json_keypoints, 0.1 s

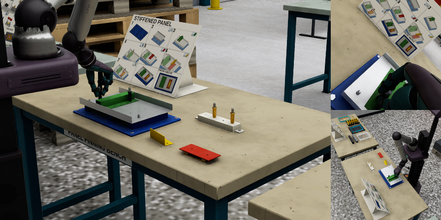R 335 230 83, 3 0 -100, 91 40 2, 5, tips 15 36 124, 24 55 126, 6 58 125, -10 40 64, -21 39 58. Camera -414 -1499 653, 48 81 -32, 86 -51 -2
{"arm": {"points": [332.3, 229.8, 203.0, 323.8, 224.7, 82.7, 347.1, 235.0, 83.3], "thumb": [15.3, 36.2, 124.3], "index": [23.7, 55.2, 125.9], "middle": [6.1, 58.1, 125.0], "ring": [-9.7, 40.1, 64.0], "little": [-21.5, 38.9, 57.5]}}

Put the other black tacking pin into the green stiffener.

{"arm": {"points": [331.6, 230.1, 200.1, 325.7, 225.4, 79.9, 345.7, 234.5, 80.5], "thumb": [15.4, 38.9, 124.6], "index": [23.9, 53.3, 125.1], "middle": [6.1, 57.1, 124.6], "ring": [-9.8, 40.2, 64.5], "little": [-21.3, 38.9, 57.4]}}
